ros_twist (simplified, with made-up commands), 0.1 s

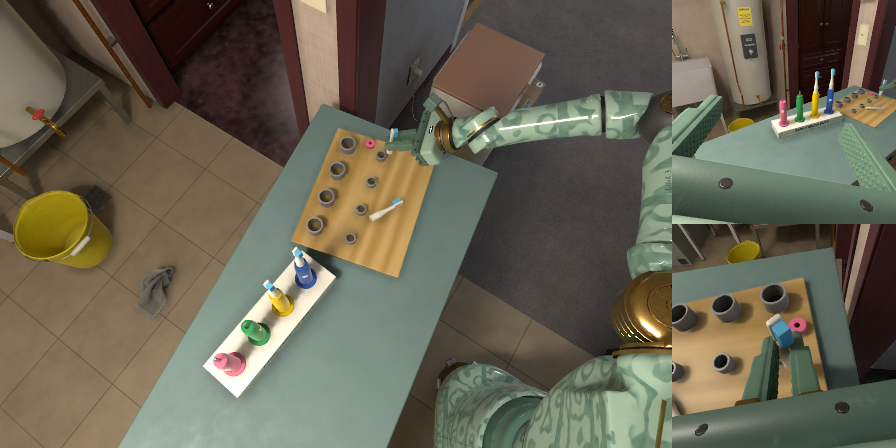R 447 -624 928, 80 -16 -58, -19 -98 0, 12. L 427 233 1208, 60 -79 -7, -78 -57 -28, 110. Base. Camera 487 -94 1781, 7 -35 -93, -99 -11 -3

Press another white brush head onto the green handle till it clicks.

right_twist: {linear: {x: 0.026, y: 0.026, z: 0.212}, angular: {x: 0.00, y: 0.00, z: -0.22}}
right_gripper: {position: 0.000}
left_twist: {linear: {x: 0.000, y: 0.000, z: 0.000}, angular: {x: 0.00, y: 0.00, z: 0.00}}
left_gripper: {position: 0.110}
cmd_vel: {linear: {x: 0.000, y: 0.000}, angular: {z: 0.00}}
